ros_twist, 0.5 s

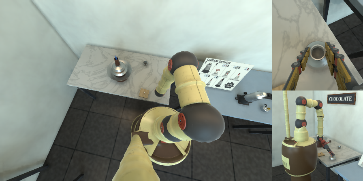R 438 -103 78, 46 -35 -81, -61 -79 0, 44. Camera 33 190 1065, 36 -1 -93, -1 -100 0

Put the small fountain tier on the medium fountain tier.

twist: {linear: {x: 0.072, y: 0.144, z: 0.160}, angular: {x: 0.01, y: 0.00, z: 0.36}}
gripper: {position: 0.035}
